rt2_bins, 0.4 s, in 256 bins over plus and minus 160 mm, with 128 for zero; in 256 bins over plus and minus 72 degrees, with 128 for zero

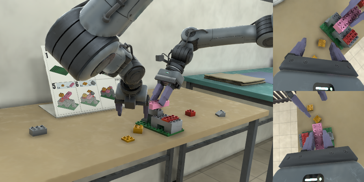R 483 -79 102, -5 59 -80, 100 8 0, 30. L 476 44 78, 40 -45 -80, -74 -67 0, 80. Base. Camera -228 649 367, 73 -64 -23, -65 -76 6

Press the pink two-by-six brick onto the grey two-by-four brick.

0 128 128 121 128 128 128 255 128 128 128 128 128 128 39 128 128 128
